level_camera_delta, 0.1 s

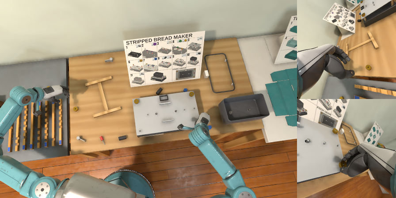R 256 1091 234, 0 100 1, 58 -1 82, 13, tips 14 30 124, 24 61 126, 5 55 123. L -451 1052 358, 0 100 0, -76 0 -66, 34, tips 16 -22 125, 24 -71 126, 6 -71 125. Base. Camera 1195, 0 95 32, 100 0 0

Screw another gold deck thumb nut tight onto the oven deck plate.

R498500501499497500487t514528488i496479491m500494497 L500500500500500500499t500500500i500500500m500499500 B500500500
